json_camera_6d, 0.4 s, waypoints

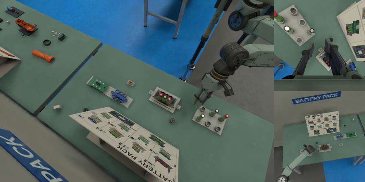R 291 52 669, -20 74 65, -89 14 -44, 33. Base. Camera 757, -3 -44 -90
{"arm": {"position": [0.291, 0.052, 0.669], "rotation": [0.416, 0.662, -0.624, -0.887, 0.141, -0.441], "gripper": 0.033}, "base": [0.000, 0.000, 0.000]}

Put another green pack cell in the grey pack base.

{"arm": {"position": [0.356, 0.070, 0.660], "rotation": [0.000, 0.445, -0.896, -0.945, -0.293, -0.145], "gripper": 0.033}, "base": [0.000, 0.000, 0.000]}
